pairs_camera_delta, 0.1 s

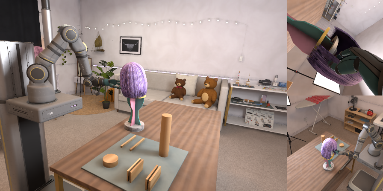R -149 -59 1073, 72 33 -60, 69 -36 63, 7, tips 27 46 99, 17 65 105, 3 65 106. Base. Camera 522, 5 -97 -25

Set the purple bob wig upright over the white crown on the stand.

position x=-3 y=+11 z=+2 rotation rx=+1.6 ry=+0.9 rz=-3.0 grip=-7 thumb thumb_x=+2 thumb_y=+6 thumb_z=-4 index index_x=+0 index_y=-6 index_z=-1 middle middle_x=+0 middle_y=-4 middle_z=-1 | base forward=+0 left=+0 turn_left=+0.0
